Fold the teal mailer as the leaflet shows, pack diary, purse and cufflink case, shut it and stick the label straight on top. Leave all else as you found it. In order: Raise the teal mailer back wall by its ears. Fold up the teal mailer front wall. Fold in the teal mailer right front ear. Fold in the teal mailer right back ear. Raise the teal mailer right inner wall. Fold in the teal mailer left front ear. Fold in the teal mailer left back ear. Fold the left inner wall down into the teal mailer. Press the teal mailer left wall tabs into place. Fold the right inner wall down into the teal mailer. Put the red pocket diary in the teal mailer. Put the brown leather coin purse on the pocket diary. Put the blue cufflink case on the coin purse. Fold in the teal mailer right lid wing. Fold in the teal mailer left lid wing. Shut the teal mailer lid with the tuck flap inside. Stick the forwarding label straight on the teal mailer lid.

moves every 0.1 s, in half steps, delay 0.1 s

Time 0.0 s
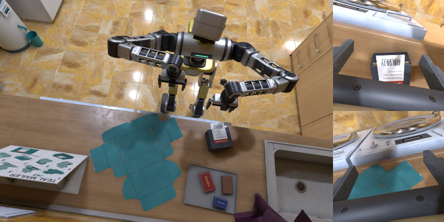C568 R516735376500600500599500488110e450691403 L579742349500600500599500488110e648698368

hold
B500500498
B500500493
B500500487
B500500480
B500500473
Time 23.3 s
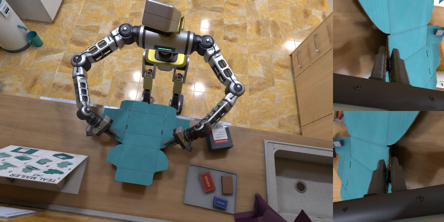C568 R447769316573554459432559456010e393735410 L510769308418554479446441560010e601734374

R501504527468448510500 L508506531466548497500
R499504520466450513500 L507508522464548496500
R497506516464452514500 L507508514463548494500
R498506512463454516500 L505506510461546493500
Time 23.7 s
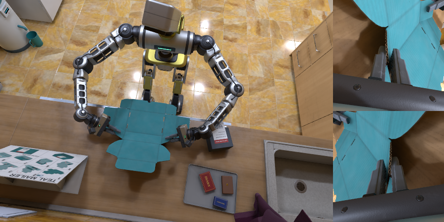C568 R447769322582550473450542425008e395739409 L512769314413549493469458585007e602739376

R501508508462456517500 L502508507460542492500
R502506507459460515500 L502506507456538494500
R502504504457466513500 L500504506453534497500
R503504505456468512500 L498504506453532499500
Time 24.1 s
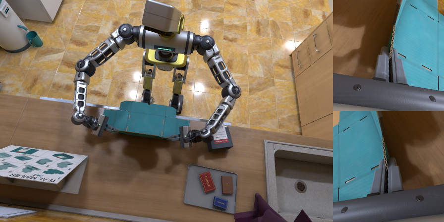C568 R446770324585550484473514405003e398740405 L513770316413550504496486599003e599742375

R503504505453472512500 L498504506453530499500
R503504505453474512500 L496504507452528498500e504498501
R503504505453474515500 L496502507450524497500
R505504507452476517500e487498515 L496504507451524495500
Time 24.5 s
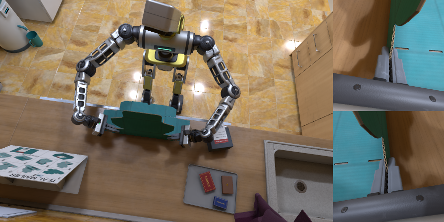C568 R446770326586550485494480402002e398742406 L513770318413550506518521596002e599743376

R505504507452478517500e484496518 L496504507450522494500
R505504507453480518500 L495504509450522494500
R505504507453480518500 L495504509451520493500
R505504507452482519500 L495506509450520491500
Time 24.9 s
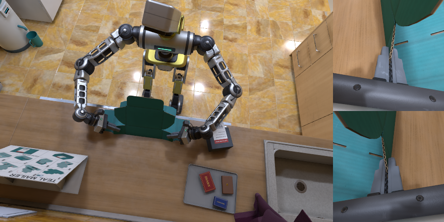C568 R447771328583553482515448416002e395742410 L513771320415553501534553578002e602744377

R506506508452482519500 L497506510450518491500
R506506508453484521500 L497506510450518491500
R508506506462486517500 L495506509458516493500
R506504505471490512500 L496506507470512495500
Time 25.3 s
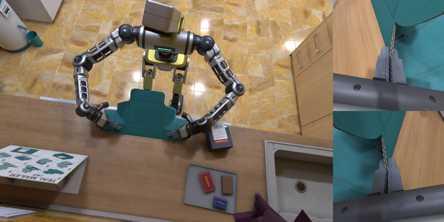C568 R448772330577558472534426442002e391743416 L513771322419558490547574548002e606743380

R504504501482492506500 L496506505481508497500
R504506501490496502500
hold
hold
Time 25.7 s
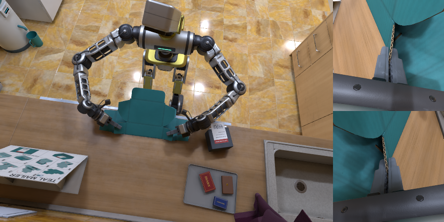C568 R448771330575559468541422453003e390743418 L513771322420558486551578536003e608743381

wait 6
R504506498498500499500 L496508502502502501500
R502506494516504490500 L497506497519498506500
R501502490535510480500 L498504493539492512500
R500498487543514474500 L498500490550488516500
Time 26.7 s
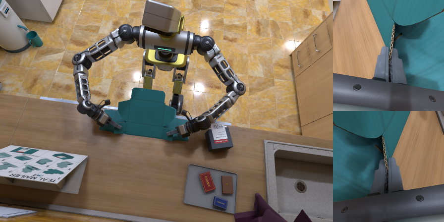C568 R448772330576558470538424448003e391743417 L513771322420558489550576541003e607744381

R499496489549516473500 L498498490554486514500
R501498490550516475500 L497498492555484513500
R501498490549518476500 L498498490555482513500
R501498490549520479500 L496500489555480510500
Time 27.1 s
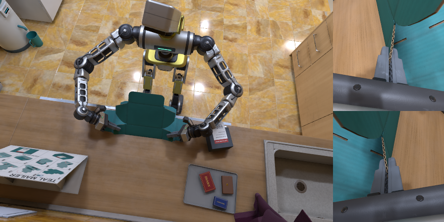C568 R447771328582553479518442421003e395743411 L513771320415553499536559573002e603745378

R502498488549522479500 L496500489553478509500
R502500488550522482500 L495500490553476506500e488492490
R502500488550524485500 L495500490553476503500
R502500488551524486500 L496500489552476500500
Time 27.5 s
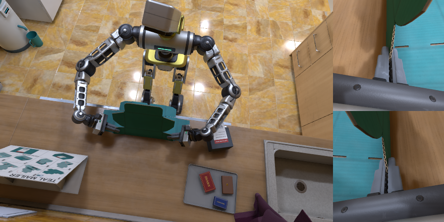C568 R446770326586549484497473404002e398743407 L513770318413548505520527594002e600744376

R502500488552524489500 L495500488554476499500
R502502488552522492500 L495502488554478496500
R502502488551520493500 L495502488551480493500
R502502491532514496500 L495502490532486496500
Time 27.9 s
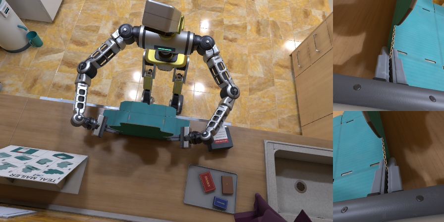C568 R446770324586549488480511403002e401741403 L513770316413548509504489599002e597742374

R504502495511506496500 L495502496
hold
L496502499502498501500
hold
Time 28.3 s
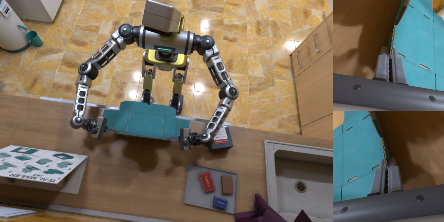C568 R446770323586550490475525407002e403740400 L513770315414549511498475597002e595741372

R504502498500502497524 L496502499502498501524
hold
hold
hold
L501498498
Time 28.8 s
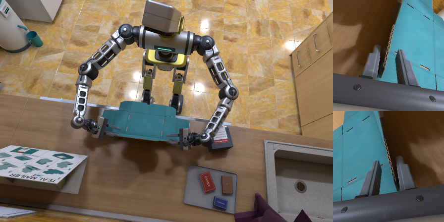C568 R447770323587549490475525407026e403740401 L512770315413549511498475597026e595741372

hold
hold
hold
R477488502 L521488497
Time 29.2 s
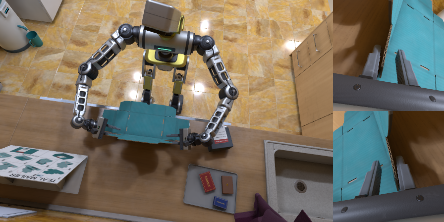C568 R447770323587549489474525407026e402740401 L512770315413549510497475597026e595741372

R455476504 L544476495
R446470504 L553470493
R452472507 L549472495
R471484504 L531484495
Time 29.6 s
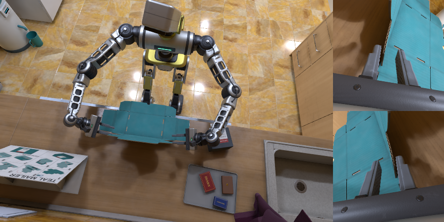C568 R438765324587549489474525407026e402738401 L521765314413549510497475597026e598739374

R489494501 L511494499
L500500500
hold
R500500503500500500474 L499500502503498500504
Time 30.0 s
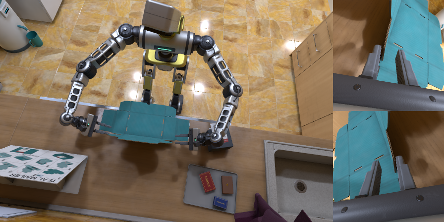C568 R435764324587549489474525407026e401736401 L524764313413549510497475597026e600738374

R494498519494502498500e471500528 L497496510520480496500
R487494536488502495500 L494492519538462490500
R484492547485504495500 L494488526543454487500
R485492545484504494500 L494490526544452488500
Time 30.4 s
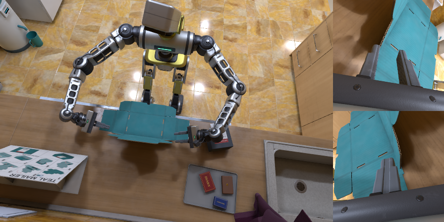C568 R434763329588546486474520406000e396737407 L523763316414552503478458588030e604736377

R485494545484504494500 L493490523544450488500
R487494546485504495500 L493492523546450486500
R488494548485504495500 L493492523547452488500e515454507
R489496546485502495500e474496564 L492494522546452489500
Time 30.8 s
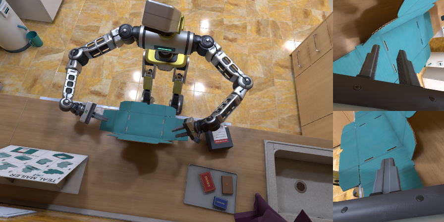C568 R431762339588541477471510405000e387738422 L521761322421561491446438556030e611729381

R489500546485502495500e478490563 L490494521544450488500
R491502548485504493500 L487494521546452486500
R494508547489506491500 L485498521547452488500
R495508549491508489500 L483500520546452486500
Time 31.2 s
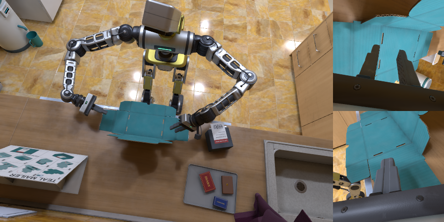C568 R429762350589535471468501405000e382737436 L519760326431571487427432510030e612719381

R500510552490512487500 L480500517540456484500
R500516558491514482500 L473500519532466480500
R507530572491518477500 L456506518516490469500
R515544584488522471500 L440512515499516457500
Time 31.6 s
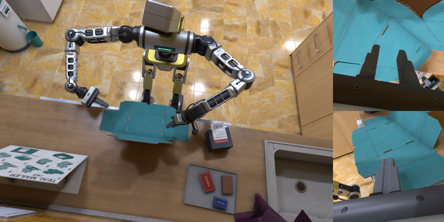C568 R429765362589522460459499409000e379732451 L514760330445583490421445472030e605710377

R526558583488522474500 L431518510492530451500
R538566569488518480500 L429524503489536448500
R553570548492512488500 L434534497489536448500
R566570527495506493500 L441538492489534451500
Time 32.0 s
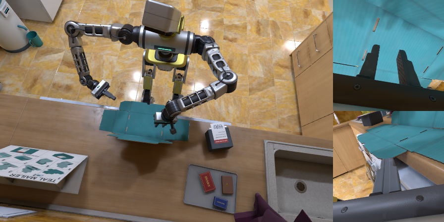C568 R436778378584503446446500416000e379726460 L499764332477597493403477495030e580702368

R582552496498502496500 L457546495491524464500
R593528469498500499500 L474552496496514480500
R595502450e512558455 L496554499498506493500
R585486441500498500500 L507548501
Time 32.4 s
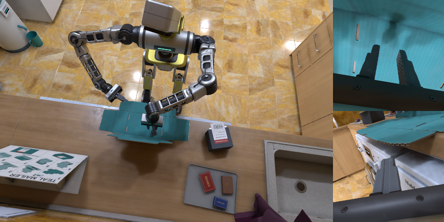C568 R454787376583500444444500417000e380739454 L492775331499599490401500511030e557704366

R551484459 L507530501
R516492485
hold
hold
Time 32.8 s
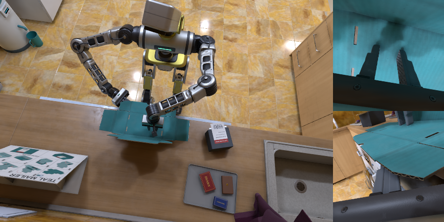C568 R463785369583500445445500417000e382745448 L492779331499599489401500511030e557707365

hold
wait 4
R500476503500490500500
R499450507500482503500
R500444503505480510500
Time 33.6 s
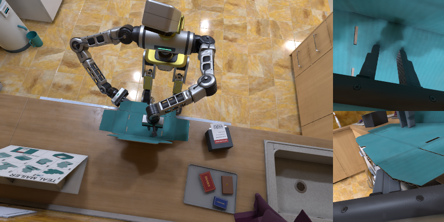C568 R463781369586500449449500414000e382744448 L492779331499599489401500511030e557707365

R502450494510480519500
R505456485515484529500
R507462477517490536500
R516466469516492537500
